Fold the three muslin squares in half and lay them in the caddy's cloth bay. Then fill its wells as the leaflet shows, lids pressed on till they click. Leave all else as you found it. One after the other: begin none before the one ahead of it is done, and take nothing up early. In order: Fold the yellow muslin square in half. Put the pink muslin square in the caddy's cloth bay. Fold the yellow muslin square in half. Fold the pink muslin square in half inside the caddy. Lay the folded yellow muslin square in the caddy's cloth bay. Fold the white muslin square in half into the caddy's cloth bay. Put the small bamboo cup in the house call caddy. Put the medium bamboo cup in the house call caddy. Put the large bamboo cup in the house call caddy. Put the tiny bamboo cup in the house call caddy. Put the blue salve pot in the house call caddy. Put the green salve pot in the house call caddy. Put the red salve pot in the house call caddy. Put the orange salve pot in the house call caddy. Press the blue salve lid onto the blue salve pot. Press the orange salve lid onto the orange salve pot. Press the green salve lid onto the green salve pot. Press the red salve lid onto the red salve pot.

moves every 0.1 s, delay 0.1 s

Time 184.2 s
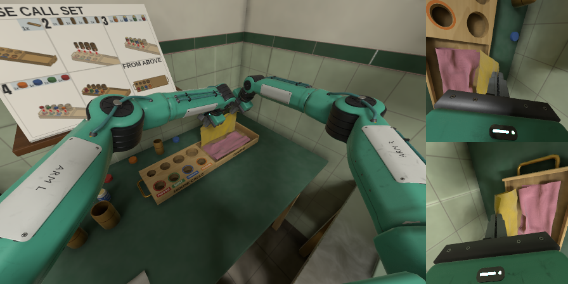C540 R526611442466585541554553435002e590555338 L491612415466585541446447565002e450549323 E492540

hold
hold
hold
hold
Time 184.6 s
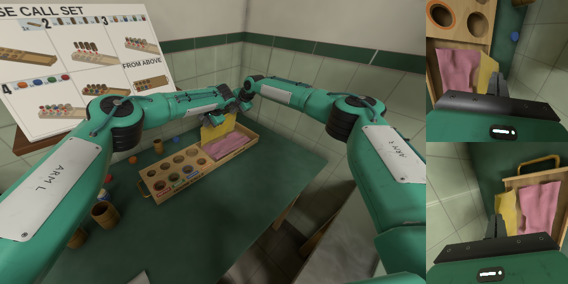C540 R526611442466585541554553435002e590555338 L491612415466585541446447565002e450549323 E492540

hold
hold
hold
hold
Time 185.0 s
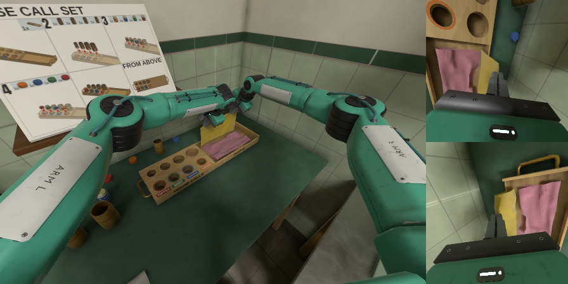C540 R526611442466585541554553435002e590555338 L491612415466585541446447565002e450549323 E492540

hold
R499501498 L499502498
R499504498 L499505498
R499506498 L499507498
R499506499 L499506499
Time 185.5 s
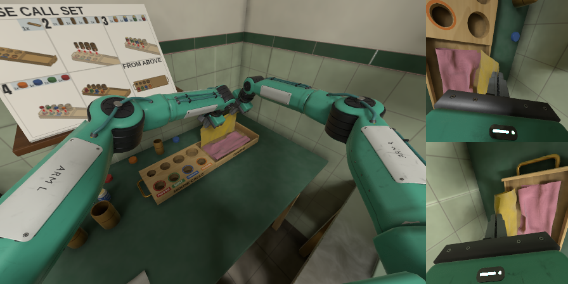C540 R526612442466585541554553435002e590556338 L491613415466585541446447565002e450550323 E492540

R499506499 L499506498
R500505498 L499505498
R502506495 L501506495
R504507492499500499500 L503507493499500499500
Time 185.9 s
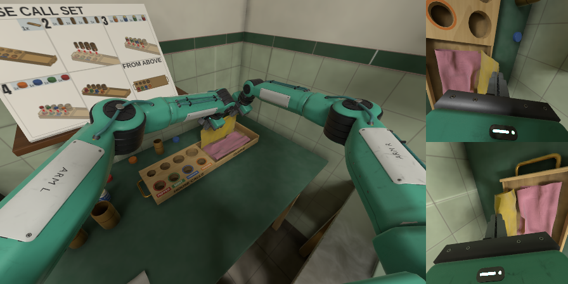C540 R526615442466585541554553435002e590558338 L491616415466585541446447565002e450551323 E492540

R505507491 L505507491e505504500
R504507491499500499500 L505507491499500499500e505504500
R506509490498500499500 L506509490499500499500e505506500
R507510489498500498500 L507511489498500498500
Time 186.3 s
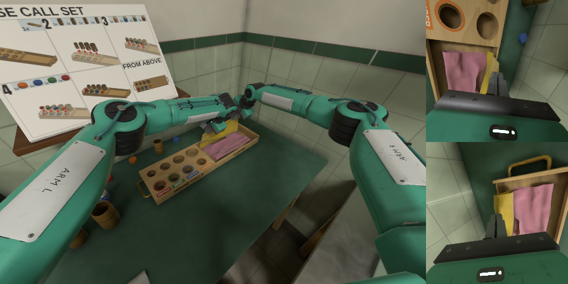C540 R528619439467586539555551434002e593558337 L494620412467586539445449566002e450552323 E492540

R508511488498500498500e504501499 L508511487497500498500e505507500
R508511488498500498500 L508511487497500498500e504509500
R508510488498500498500 L507511487498500498500
R508511487497500498500 L507511488498500498500
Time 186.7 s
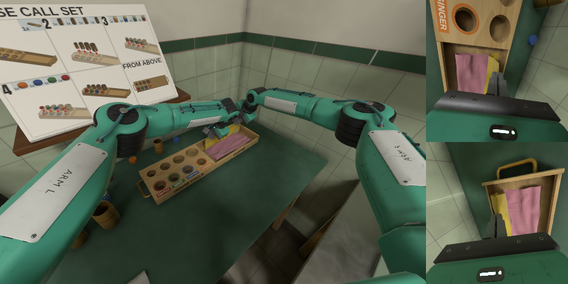C540 R532624435469588537556548432002e596558336 L497625408469588536444453568002e451554323 E492540

R508511488497500497500 L507511488497500497500
R508511488497500497500 L508511488496500497500
R507511488496500497500 L507511489496500497500
R507511489496500497500 L507511489497500497500
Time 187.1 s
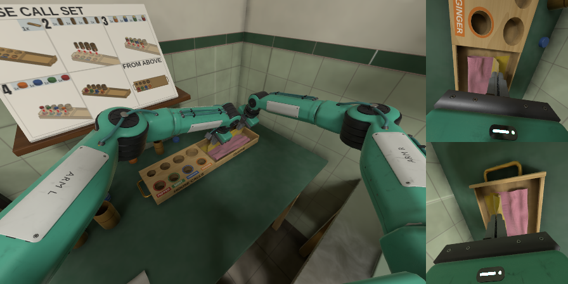C540 R535629430473590533558543430002e599559335 L501630403473591532442458570002e450557323 E492540

R507511489496500497500 L507511488497500496500
R507510489496500497500 L507511488496500497500
R506509491497500497500 L505509491496500497500
R504507493497500497500 L504507493497500497500
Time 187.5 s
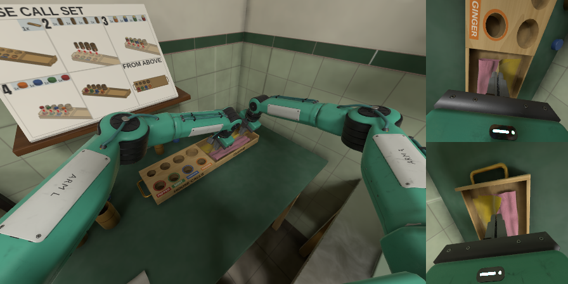C540 R539634426477593527560536428002e601560334 L504636399477593527440464572002e450560323 E492540

R503506494497500497500 L502506495498500497500
R502505495498500498500 L502506495498500498500
R501503496499500499500 L501503496
hold
